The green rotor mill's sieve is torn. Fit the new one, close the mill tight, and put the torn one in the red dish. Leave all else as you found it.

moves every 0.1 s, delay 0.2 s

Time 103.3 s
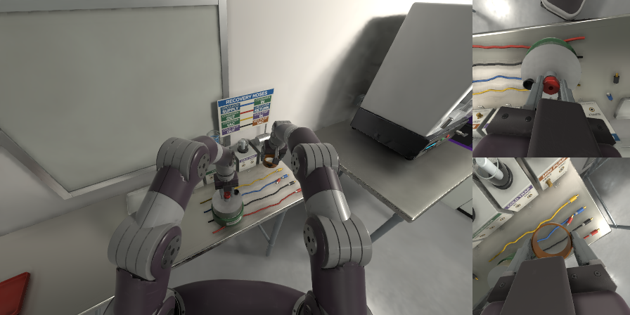C543 R541652411499595533600500503076e543575325 L487669369499600500400499491032e471567318

L500500499500501499500
hold
L500500499500500499511
hold
hold
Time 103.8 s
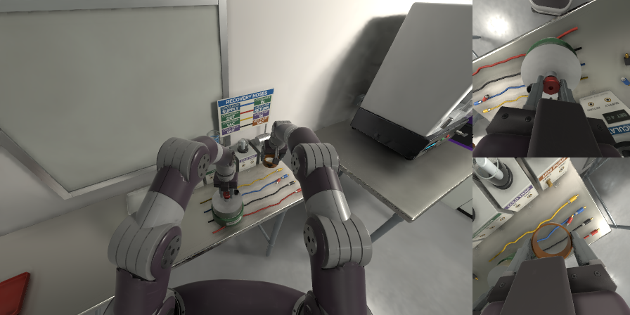C543 R541652411499594533600500503076e543575326 L487669369499600500400499510032e471567318

hold
L500498499500496500500
L500499499500477500500
L500499499500456500500
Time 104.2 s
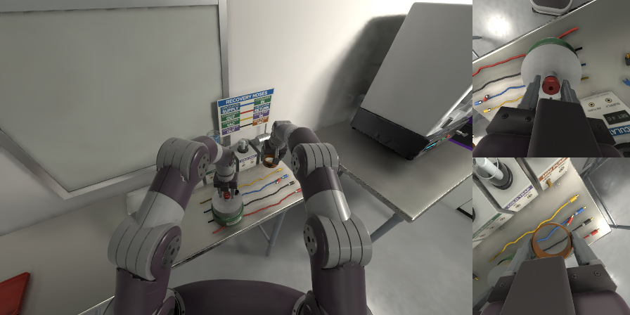C543 R541652411499595533600500503076e543575325 L487669369500600499400500510043e471567318

L499499499500447500500
L499499499500446500500
L500499498500445501500
L500499498500446501500
